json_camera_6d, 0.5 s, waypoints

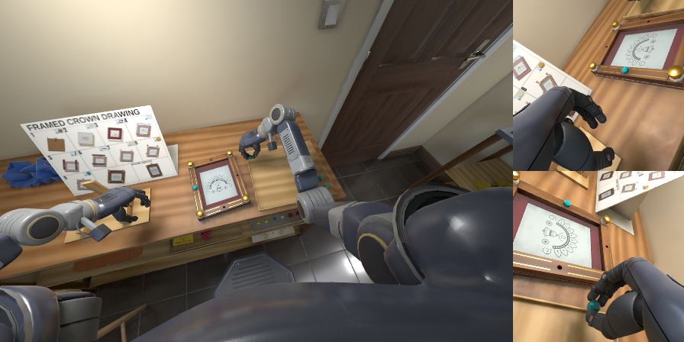R -27 -65 736, 0 55 84, -100 -8 5, 11, tips 15 33 125, 24 59 126, 6 59 125, -10 41 60, -22 41 54. L -380 129 555, 0 54 84, -30 81 -51, 34, tips 15 -22 124, 24 -71 126, 6 -71 125, -10 -40 66, -21 -39 60. Base. Head -13 57. Camera 1469, 0 -54 -84
{"right": {"position": [-0.027, -0.065, 0.736], "rotation": [-0.092, 0.835, -0.543, -0.996, -0.076, 0.052], "gripper": 0.011, "thumb": [0.015, 0.033, 0.125], "index": [0.024, 0.059, 0.126], "middle": [0.006, 0.059, 0.125], "ring": [-0.010, 0.041, 0.060], "little": [-0.022, 0.041, 0.054]}, "left": {"position": [-0.380, 0.129, 0.555], "rotation": [0.955, 0.249, -0.159, -0.295, 0.806, -0.513], "gripper": 0.034, "thumb": [0.015, -0.022, 0.124], "index": [0.024, -0.071, 0.126], "middle": [0.006, -0.071, 0.125], "ring": [-0.010, -0.040, 0.066], "little": [-0.021, -0.039, 0.060]}, "base": [0.000, 0.000, 0.000], "head": [-0.227, 1.000]}

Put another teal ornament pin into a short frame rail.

{"right": {"position": [-0.153, -0.074, 0.744], "rotation": [-0.092, 0.837, -0.539, -0.996, -0.079, 0.047], "gripper": 0.000, "thumb": [0.016, 0.042, 0.122], "index": [0.024, 0.055, 0.125], "middle": [0.006, 0.056, 0.124], "ring": [-0.010, 0.042, 0.060], "little": [-0.021, 0.041, 0.054]}, "left": {"position": [-0.381, 0.129, 0.555], "rotation": [0.955, 0.249, -0.159, -0.296, 0.806, -0.513], "gripper": 0.035, "thumb": [0.015, -0.022, 0.124], "index": [0.024, -0.071, 0.126], "middle": [0.006, -0.071, 0.125], "ring": [-0.010, -0.040, 0.066], "little": [-0.021, -0.039, 0.060]}, "base": [0.000, 0.000, 0.000], "head": [-0.225, 0.999]}
